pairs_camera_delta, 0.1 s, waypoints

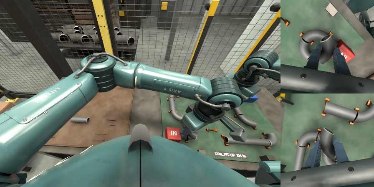R 408 26 494, 15 60 79, 42 68 -60, 28. L 187 138 396, 0 66 75, -90 32 -29, 28. Base. Head 0 49. Camera 471, 0 -66 -76

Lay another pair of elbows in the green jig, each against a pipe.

R: position x=+0 y=+0 z=+0 rotation rx=+0.0 ry=+0.2 rz=+0.0 grip=-27 | L: position x=+0 y=+0 z=+0 rotation rx=+0.0 ry=+0.0 rz=+0.0 grip=-27 | base forward=-15 left=-46 turn_left=+3.3 | head pan=+0.1 tilt=-0.2
